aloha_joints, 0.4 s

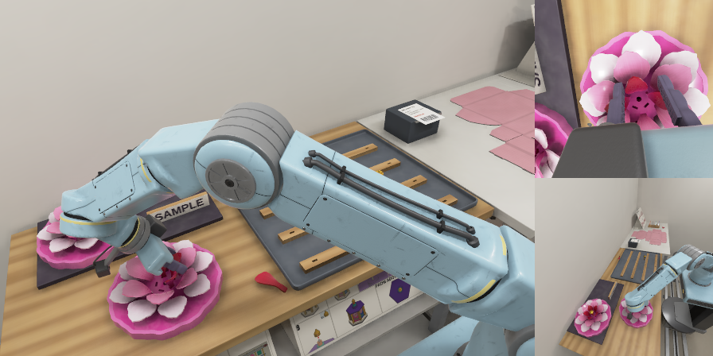R joints -46 58 -2 66 -51 91 108, 539 366 69, 8 -50 -86, -99 -16 0, 43. Torso joints 530. Base. Camera -27 386 615, 74 -32 -59, -45 -89 -8
[-0.799, 1.012, -0.030, 1.152, -0.883, 1.582, 1.893, 0.59, 0.530, 0.000, 0.000, 0.000]

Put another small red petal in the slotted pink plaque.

[-0.805, 1.004, -0.036, 1.128, -0.889, 1.619, 1.865, 0.50, 0.530, 0.000, 0.000, 0.000]
